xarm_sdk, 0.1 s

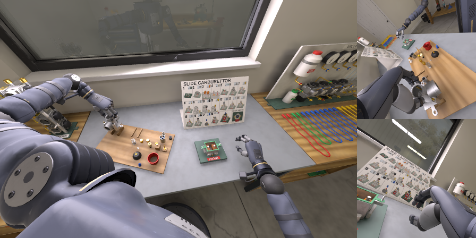R 562 -51 73, 52 49 -70, 64 31 70, 23, tips 15 28 124, 23 65 125, 6 66 125, -10 41 66, -22 39 59. L 290 609 145, 0 0 -100, -33 94 0, 30, tips 15 -24 124, 25 -68 125, 5 -69 125, -10 -41 57, -22 -41 51. Base. Head 32 48. Camera 117 43 631, 56 36 -74, 54 -84 0
right.set_servo_cartesian([562.1, -51.0, 72.7, 135.1, -8.6, 124.5])
right.set_gripper_position(204)
right.move_thumb(14.9, 27.8, 124.1)
right.move_index(23.3, 65.4, 125.2)
right.move_middle(6.0, 66.1, 125.1)
right.move_ring(-9.9, 40.5, 66.1)
right.move_little(-21.6, 38.6, 59.2)
left.set_servo_cartesian([290.1, 609.4, 145.4, 180.0, 0.1, -160.8])
left.set_gripper_position(263)
left.move_thumb(15.2, -23.6, 124.2)
left.move_index(24.6, -68.2, 125.3)
left.move_middle(5.3, -68.5, 124.9)
left.move_ring(-9.7, -41.5, 56.9)
left.move_little(-21.8, -41.1, 51.4)
base.move(0.0, 0.0, 0.0)
head.move(32.4, 48.0)

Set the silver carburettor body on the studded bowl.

right.set_servo_cartesian([561.9, -51.4, 72.7, 135.1, -8.6, 124.5])
right.set_gripper_position(202)
right.move_thumb(15.0, 27.5, 124.2)
right.move_index(23.4, 64.7, 124.8)
right.move_middle(6.0, 65.4, 125.0)
right.move_ring(-10.0, 40.8, 66.2)
right.move_little(-21.3, 38.5, 59.1)
left.set_servo_cartesian([299.2, 584.0, 168.0, 180.0, 0.1, -159.8])
left.set_gripper_position(131)
left.move_thumb(19.9, -62.8, 107.6)
left.move_index(21.2, -46.6, 117.5)
left.move_middle(5.0, -49.0, 116.6)
left.move_ring(-10.2, -42.3, 56.1)
left.move_little(-21.3, -40.7, 51.7)
